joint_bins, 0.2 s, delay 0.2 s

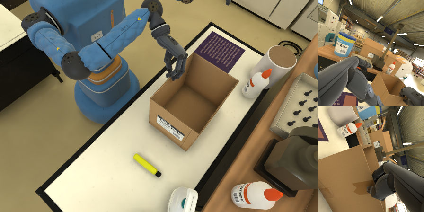R joints 116 13 -76 90 43 -106 40, 642 -78 217, 29 -50 -82, 95 23 19, 0, tips 17 43 121, 25 59 126, 6 58 127, -12 41 115. L joints 78 37 -4 111 69 -88 77, 574 229 342, 26 -88 -41, -97 -24 -10, 96, tips 17 13 122, 29 -106 124, 6 -107 125, -18 -107 121. Torso joints 221. Camera 840 -448 817, -23 36 -90, 77 64 6

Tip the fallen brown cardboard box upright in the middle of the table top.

129 128 129 127 129 127 127 20 128 123 129 129 133 128 128 133 127 128 134 129 128 128 128 128 128 128 128 255 128 128 128 128 128 128 128 128 128 128 128 128 128
